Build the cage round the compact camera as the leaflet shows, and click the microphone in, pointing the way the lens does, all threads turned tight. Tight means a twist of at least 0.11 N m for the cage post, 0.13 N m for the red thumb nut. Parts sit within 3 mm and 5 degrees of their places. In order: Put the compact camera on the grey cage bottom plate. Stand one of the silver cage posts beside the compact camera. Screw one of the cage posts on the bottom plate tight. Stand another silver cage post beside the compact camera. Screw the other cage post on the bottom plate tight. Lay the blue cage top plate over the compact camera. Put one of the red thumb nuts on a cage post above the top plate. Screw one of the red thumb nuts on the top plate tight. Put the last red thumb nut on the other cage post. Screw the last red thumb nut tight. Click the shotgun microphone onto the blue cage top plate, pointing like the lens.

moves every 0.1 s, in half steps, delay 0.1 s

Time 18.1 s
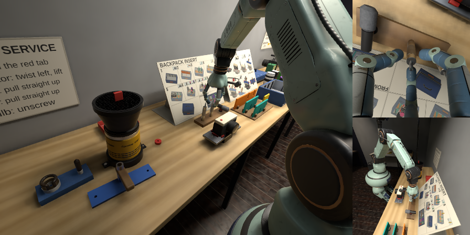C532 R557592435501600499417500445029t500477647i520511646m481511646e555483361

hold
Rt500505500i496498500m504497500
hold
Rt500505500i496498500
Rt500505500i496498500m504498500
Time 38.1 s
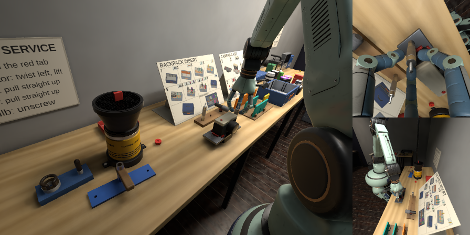C532 R578587412501600500455500411026t500479646i518510647m482511646e563468347

hold
Rt500505500i495497500m504498500
Rt500505500i495497500m504497500
Rt500505500i495497500m504497500
Rt500499500i499499499m504497500
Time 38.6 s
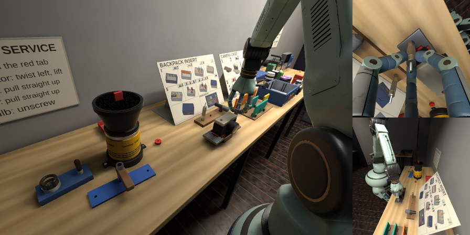C532 R578587412501600500455500411014t500486647i513508648m487508647e563468347

Rt500510495i487492492m512493493
Rt500520488i474485481m524486482
R500500500500508500500t500522487i473484479m526486480
R500498500500546500500t500519489i475486482m523487483
R500498500500588500500
R500498500500608500500t500520488i474486481m524486482
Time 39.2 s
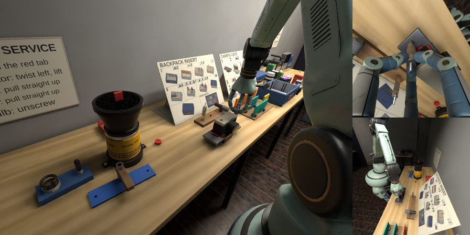C532 R578587412501600500435500424011t500487646i512506646m488507646e563468347

R500498500498612501500t500523486i471484477m527485479
R500498500498610501500t500525484i469482474m529483475
R500498500500612500500t500526483i467481472m531482474
R500498500500610500500
R500498500498612501500i467482472
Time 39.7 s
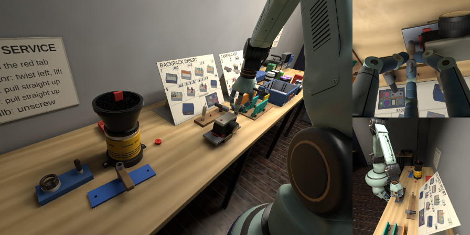C532 R578587412501600499402501517010t500487646i511506646m489507646e563468347

R500498500498612501500
R500498500500614500500
R500498500500610500500
R500498500500612500500
R500496500498612501500
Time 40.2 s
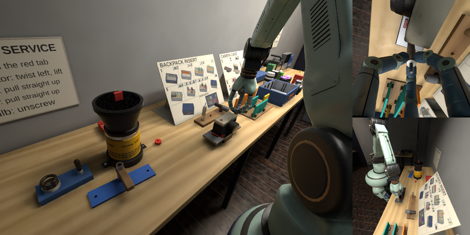C532 R578587412500600499466500594010t500487646i511506646m489507646e564468347

R500496500498610501500
R500498500500612500500
R500496500500612500500
R500496500500612500500
R500496500500612500500
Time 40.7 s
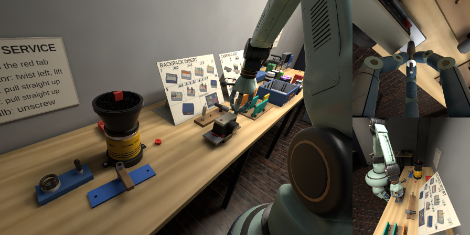C532 R578587412499600500564501576010t500487646i511506646m489507646e564468347

R500496500500612500500
R502496499500610500500
R502496499500612500500
R500496500498610501500
R500496500500610503500
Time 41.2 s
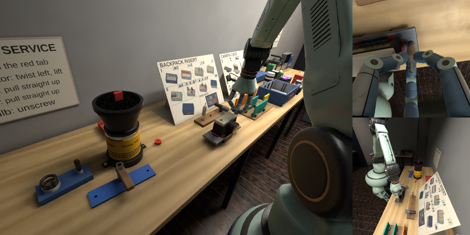C532 R578587412500600501599500483010t500487646i511506646m489507646e563468347

R500496500500614500500
R500496500500612500500
R500496500500612500500
R500496500500612500500
R500496500500606500500
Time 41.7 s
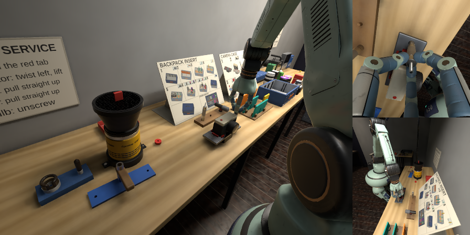C532 R578587412501600501535501406010t500487646i511506646m488507646e563468347

R500496500500566500500
R500496500500524500500
Rt500523485i470483475m529484476
Rt500518490i476486483m523487483
hold
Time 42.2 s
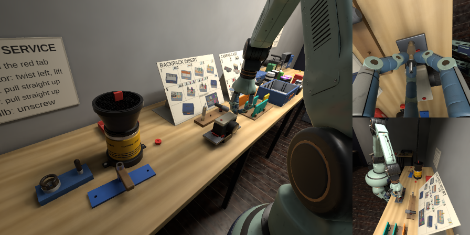C532 R578587412501600501495501400011t500487646i512506646m488507646e563468347

hold
R500494500
R500492500
Rt500520489i474486481m525486482
Rt500522486i471484477m527485478
Rt500525484i468482474m530483475
Rt500526483i467481472m531482473
Rt500515492i480489487m519489487
Rt500501499i498499499m502499499
Rt500498500i502501500m498501500
Rt500496500i503502500m497502500
Rt500494500i505503499m495502499
Rt500494500i505503499m495503499
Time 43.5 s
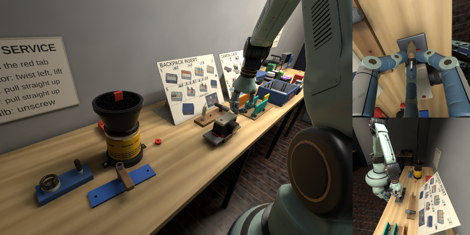C532 R578586412501600501495501400019t500483646i515509647m485509646e563467346

Ri504502500m497502500
hold
R502502499500478500500m500500501
R500500500500436500500
R500500500500402500500
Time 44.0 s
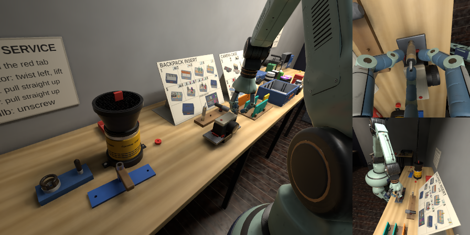C532 R578586412501600501517501402026t500479646i519511647m482511647e563468346

R500500500500390500500
R500500500500388500500
R500500500500388500500
R500500500502388499500
R500500500502388499500
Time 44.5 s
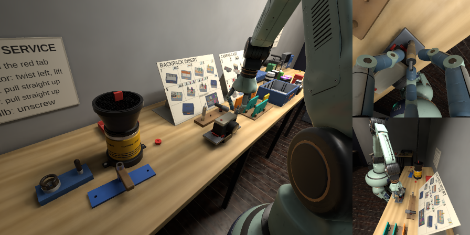C532 R578586412500600501594500465026t500479646i519511647m482511647e563468346

R500500500500388500500
R500500500500388500500
R500500500500388500500
R500500500500390500500
R500500500500388500500
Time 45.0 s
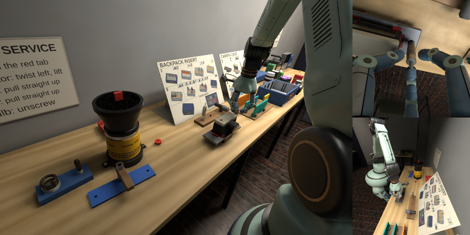C532 R578586412499600500577500564026t500479646i519511647m482511647e564468347

R501500502500388500500
R501500502500388500500
R500500500500388500500
R500498500500388500500
R500498500502388499500
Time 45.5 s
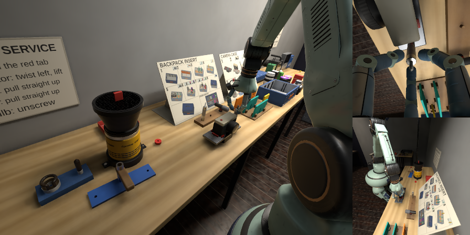C532 R578586412500600499484501599026t500479646i519511647m482511647e564468347

R500500500503390500500
R499500498500388500500
R500500500500388500500
R500500500500388500500
R500500500502388499500
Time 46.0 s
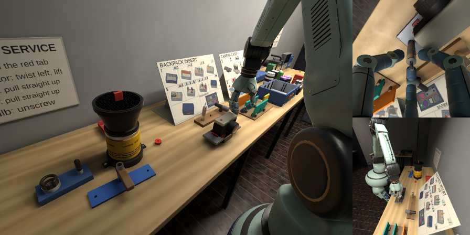C532 R578586412500600499406500535026t500479646i519511647m482511647e564468347

R500500500502388499500
R500500500500390500500
R500500500500390500500
R500500500502388499500
R500500500502388499500
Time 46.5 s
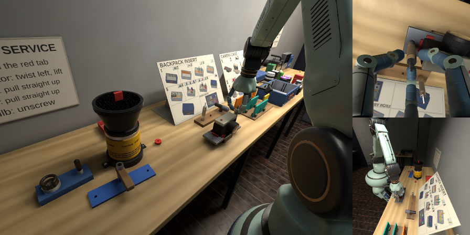C532 R578586412501600500422500437026t500479646i519511647m482511647e563468347

R500500500500408500500
R500500500500454500500
hold
hold
R500500500500500500500
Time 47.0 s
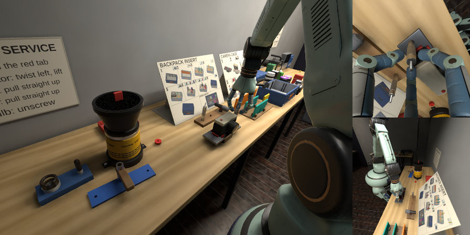C532 R578586412501600500455500411026t500479646i519511647m482511647e563468347

hold
Rt500504501i496498500m504497500
hold
Rt500504500i496498500m505497500
Rt500506500i495497500m505497500
Rt500506500m505498500
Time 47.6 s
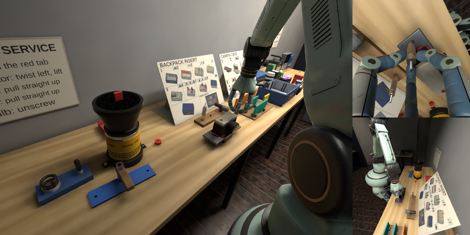C532 R578586412501600500455500411016t500484647i514508647m486508647e563468347

Rt500505500i495497500m500500499
Rt500504497i494497497m507496496
Rt500515491i481489487m520488487
Rt500520487i475485481m527484481
Rt500520489
R500500500500522500500t500519489i476487483
